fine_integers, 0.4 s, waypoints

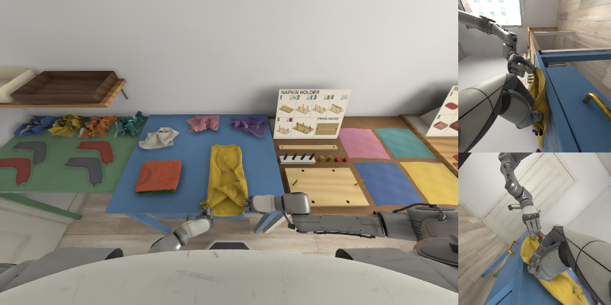R 325 -75 807, 14 50 -86, -4 87 50, 0, tips 17 43 133, 18 59 134, 7 48 67, -11 47 60. L 322 99 814, 84 -7 -53, -4 98 -19, 0, tips 17 -41 134, 18 -57 135, 7 -49 67, -11 -46 61. Base. Head 0 54. Camera 124 -1 1529, 59 0 -81, 0 -100 0
32514,-7530,80711,-38,28897,7756,0,1734,4263,13305,1789,5866,13430,733,4848,6747,-1078,4665,6047,32207,9940,81372,-1572,21311,-1788,0,1702,-4107,13373,1782,-5731,13473,691,-4883,6743,-1071,-4622,6058,0,0,0,14,9432

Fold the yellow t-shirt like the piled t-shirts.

32482,-7714,80629,-76,28973,7965,0,1675,4026,13335,1743,6051,13463,683,4847,7312,-1078,4406,6705,32092,10082,81067,-1571,21315,-1781,0,1904,-5717,12772,2060,-4285,12859,688,-4888,6740,-1067,-4550,6098,1,2,3,5,9432
